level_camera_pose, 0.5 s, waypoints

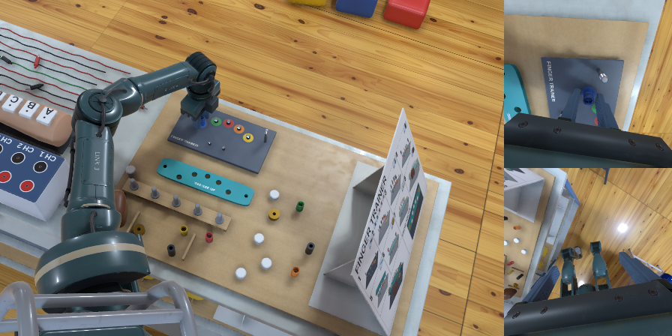R 174 890 64, 0 100 0, 31 0 -95, 110. L -59 1170 818, -1 100 1, 53 -1 85, 29. Base. Camera 1217, 6 87 50, 100 -7 0
R543722266500600500531500405110 L485793455499600501553499585029 B500500500

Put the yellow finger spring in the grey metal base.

L485778444500600501553499585034
